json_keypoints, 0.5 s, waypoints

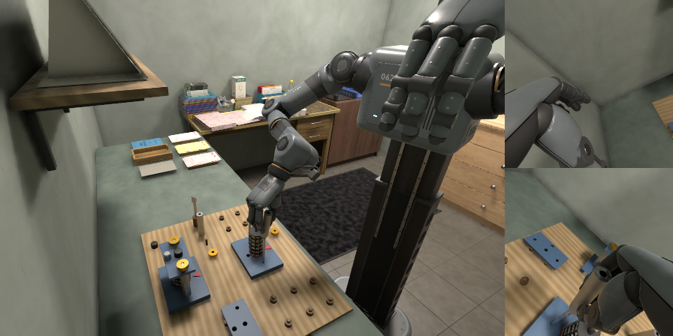R 507 -138 175, 3 4 -100, 100 -4 2, 10, tips 16 32 122, 25 62 125, 6 55 123, -14 42 56. L 579 180 587, 0 0 -100, -100 -1 0, 96, tips 17 13 122, 29 -106 123, 6 -107 125, -18 -107 121. Base. Camera 917 281 674, -57 -66 -48, -76 65 1
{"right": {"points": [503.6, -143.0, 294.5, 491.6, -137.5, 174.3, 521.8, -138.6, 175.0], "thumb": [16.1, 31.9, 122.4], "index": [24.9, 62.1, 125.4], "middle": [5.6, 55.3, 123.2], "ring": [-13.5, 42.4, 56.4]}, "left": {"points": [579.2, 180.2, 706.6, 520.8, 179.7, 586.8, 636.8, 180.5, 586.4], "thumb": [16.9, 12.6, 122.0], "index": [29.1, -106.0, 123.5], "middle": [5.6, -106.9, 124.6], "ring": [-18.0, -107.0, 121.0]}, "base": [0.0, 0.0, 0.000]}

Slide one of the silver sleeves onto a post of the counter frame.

{"right": {"points": [504.7, -141.9, 240.6, 496.7, -137.6, 120.5, 516.7, -138.4, 120.8], "thumb": [18.7, 42.1, 119.5], "index": [23.8, 51.1, 121.4], "middle": [5.6, 53.6, 121.5], "ring": [-13.4, 42.1, 56.4]}, "left": {"points": [580.0, 180.2, 706.2, 521.4, 179.7, 586.4, 637.4, 180.5, 585.9]}, "base": [0.0, 0.0, -0.001]}
